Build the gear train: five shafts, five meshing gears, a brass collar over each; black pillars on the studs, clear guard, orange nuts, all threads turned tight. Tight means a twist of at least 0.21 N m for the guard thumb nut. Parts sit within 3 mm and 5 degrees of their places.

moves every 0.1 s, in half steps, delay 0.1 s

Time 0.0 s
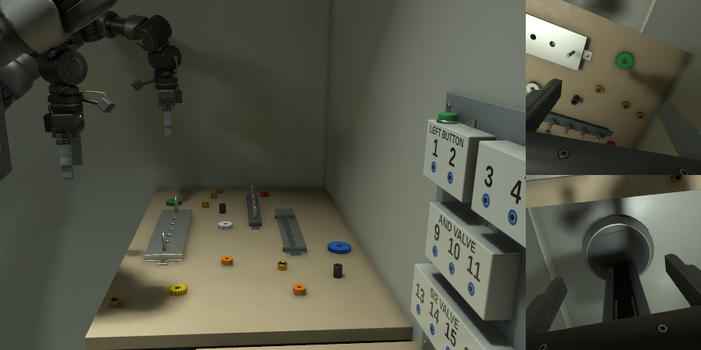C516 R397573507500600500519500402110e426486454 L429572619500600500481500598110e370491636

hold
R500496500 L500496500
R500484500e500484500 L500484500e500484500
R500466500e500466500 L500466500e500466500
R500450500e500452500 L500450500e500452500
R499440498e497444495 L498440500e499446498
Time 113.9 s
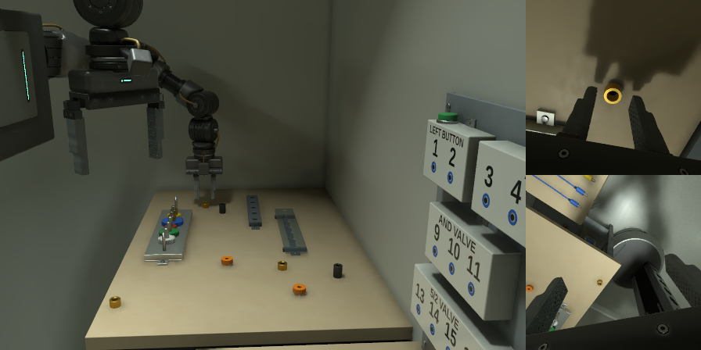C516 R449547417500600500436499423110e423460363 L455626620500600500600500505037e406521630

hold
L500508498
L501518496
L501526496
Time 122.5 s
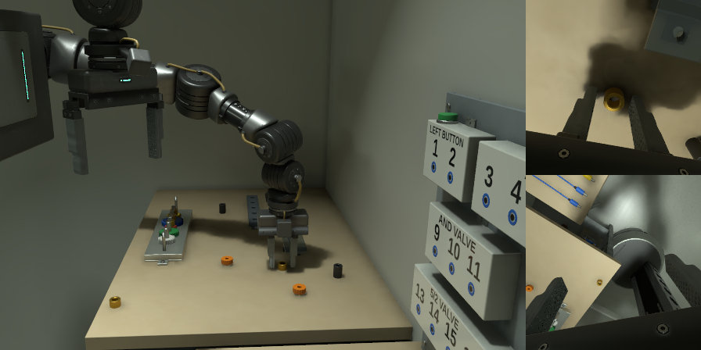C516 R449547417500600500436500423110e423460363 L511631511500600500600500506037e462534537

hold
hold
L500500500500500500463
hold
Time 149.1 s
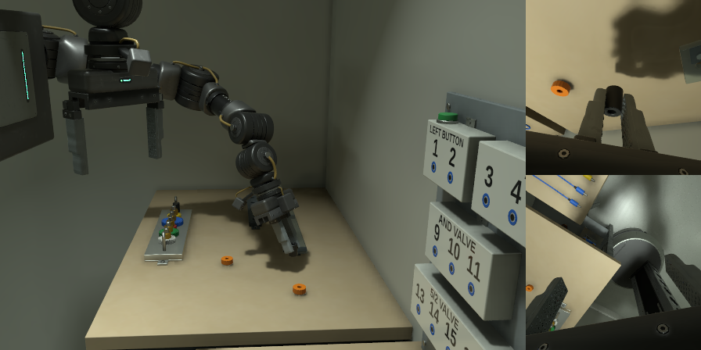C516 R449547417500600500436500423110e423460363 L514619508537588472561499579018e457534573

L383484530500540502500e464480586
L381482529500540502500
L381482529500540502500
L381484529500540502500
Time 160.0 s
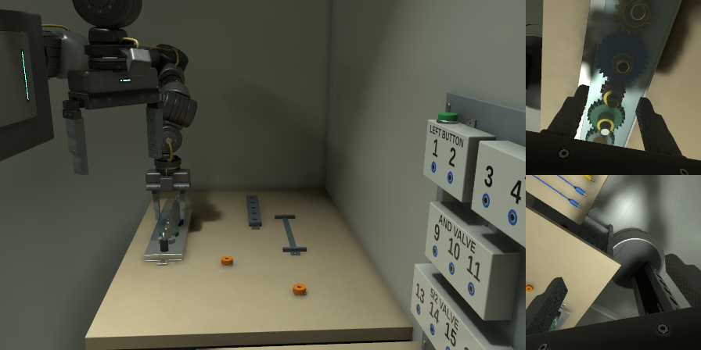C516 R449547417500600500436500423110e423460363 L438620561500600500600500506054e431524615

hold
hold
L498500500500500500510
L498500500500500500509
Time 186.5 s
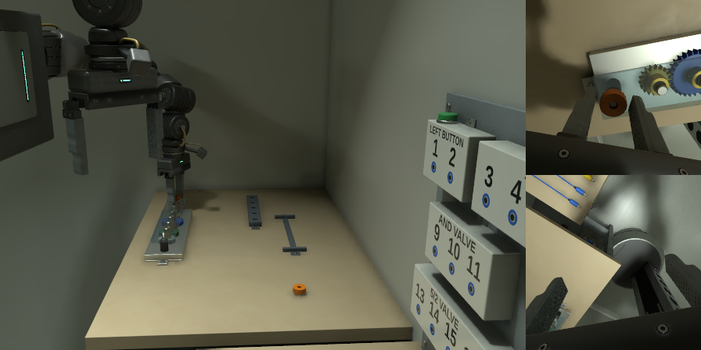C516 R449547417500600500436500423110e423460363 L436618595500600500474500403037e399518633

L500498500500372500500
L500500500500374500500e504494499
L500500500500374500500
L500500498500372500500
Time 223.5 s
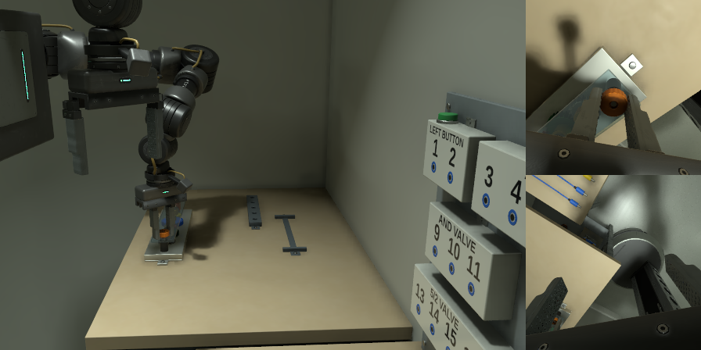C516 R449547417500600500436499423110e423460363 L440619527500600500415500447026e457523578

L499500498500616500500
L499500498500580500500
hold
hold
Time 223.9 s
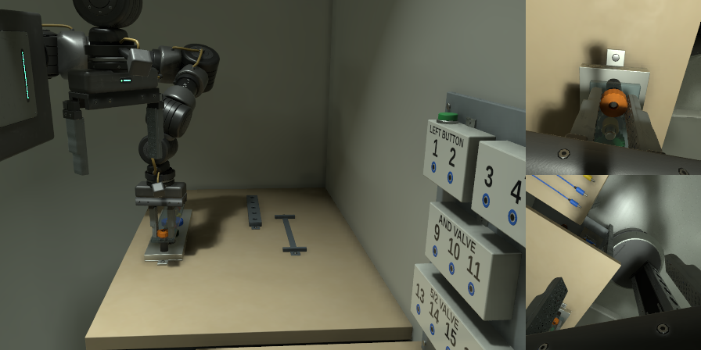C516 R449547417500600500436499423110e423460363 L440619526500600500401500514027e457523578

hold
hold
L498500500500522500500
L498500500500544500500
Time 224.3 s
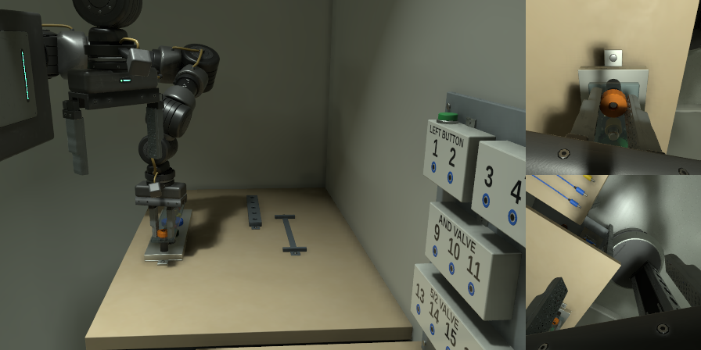C516 R449547417500600500436500423110e423460363 L440619526500600500402500518027e457523578

L498500500500558500500
L498500501500560500500e501494496
L500500502500560500500
L500500502500558500500
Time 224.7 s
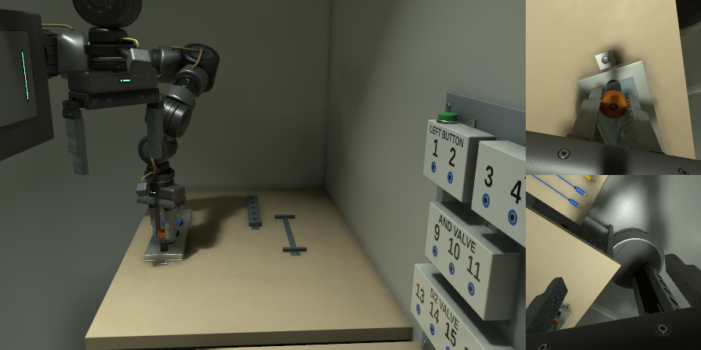C516 R449547417500600500436500423110e423460363 L440619526500600500414500551027e457522578

L500500502500558500500
L500500502500556500510
L500500502500540500500
hold
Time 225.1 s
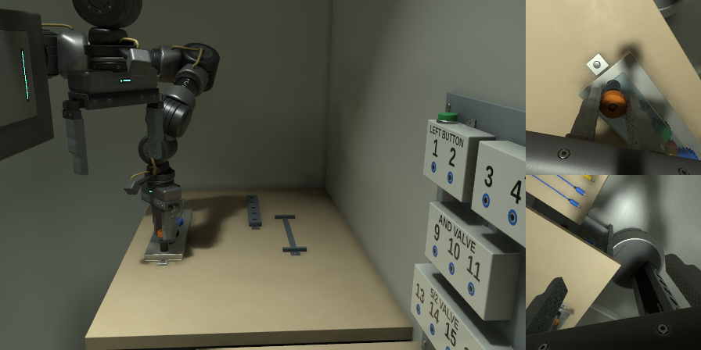C516 R449547417500600500436500423110e423460363 L440619526500600500438500578027e457522577

hold
hold
hold
L500484500
L502466500500500500540
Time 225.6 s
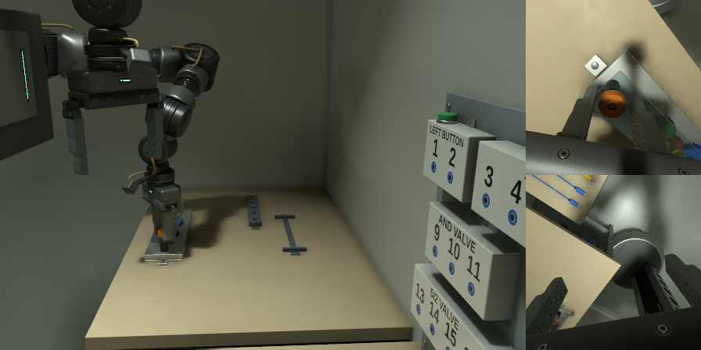C516 R449547417500600500436500423110e423460363 L440619526500600500441500581037e457522578

L506436500500500500540
Re500500502 L510414501500500500540e501420502
L521400499500500500540e496404509
L529402501500500500540
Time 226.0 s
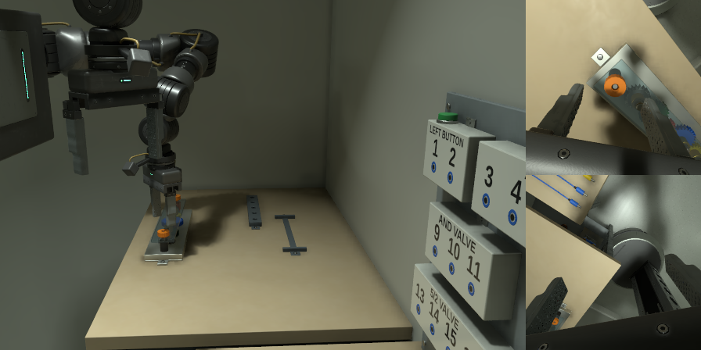C516 R449547417500600500436499423110e423460363 L441606526500600500441500581072e458513578

L529422501500500500533
L520446501
L510474501
hold
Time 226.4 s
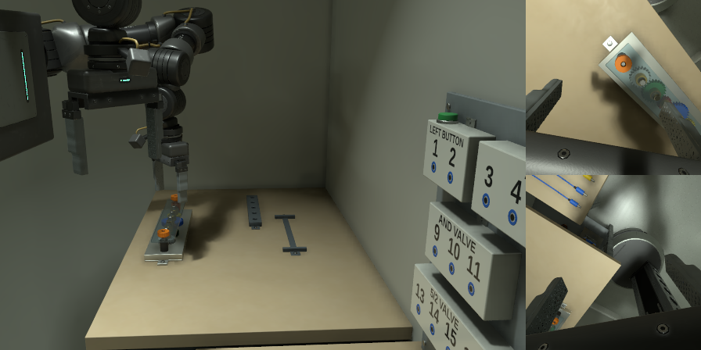C516 R449547417500600500436500423110e423460364 L446592527500600500441501581110e456499581

hold
hold
hold
hold
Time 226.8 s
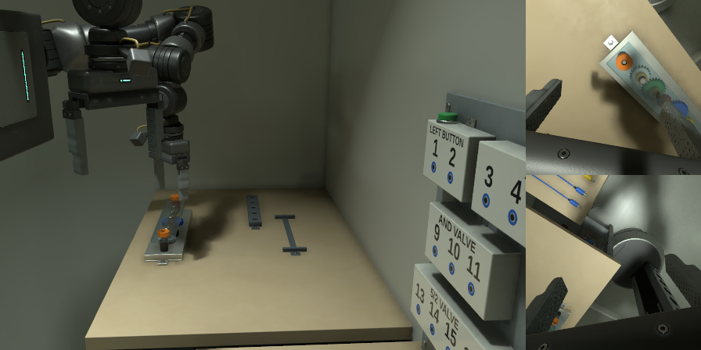C516 R449547417500600500436500423110e423460364 L446592527500600500441500581110e455498581

hold
hold
hold
hold
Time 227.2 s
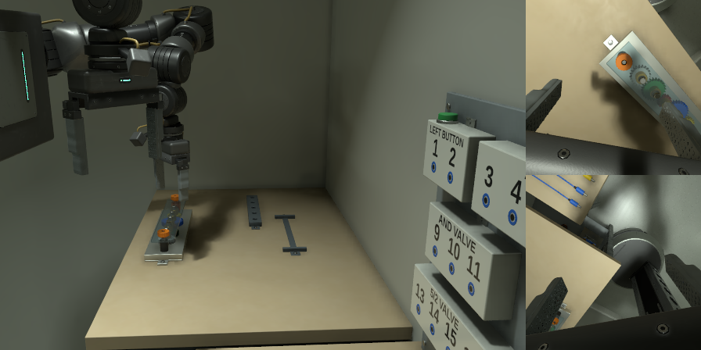C516 R449547417500600500436500423110e423460364 L446592527500600500441500581110e455498581

done
